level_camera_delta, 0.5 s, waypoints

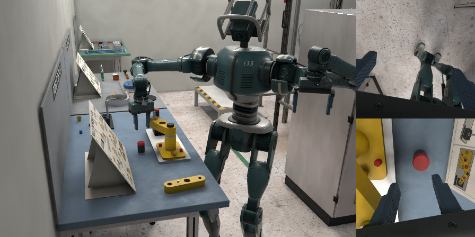R -167 620 1547, 0 100 0, -88 0 -47, 48. L 505 439 1265, 0 100 0, -98 0 20, 110. Base. Camera 1608, 0 35 94, 100 0 0

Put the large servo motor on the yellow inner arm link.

R493528486500499500500 L500500500 B500500500
